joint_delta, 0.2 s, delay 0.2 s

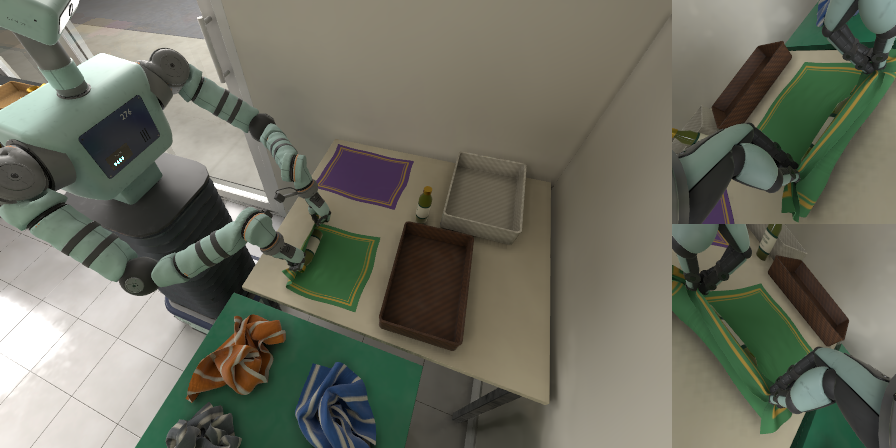R joints 46 12 -35 81 47 -100 68, 540 -38 62, -18 -2 -98, 97 13 -18, 0, tips 13 34 105, 18 42 105, 4 34 103. L joints 43 27 -35 89 57 -96 65, 543 130 64, -18 2 -98, -97 13 18, 0, tips 13 -32 105, 18 -40 105, 4 -37 104. Torso joints 248. Base. Camera 871 -389 838, -28 54 -79, 92 38 -7

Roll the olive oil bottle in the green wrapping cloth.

R555503483407539536477500t505538475i497474484m501491494 L541481500412520516461501t505462476i496525484m501511493 B500500500
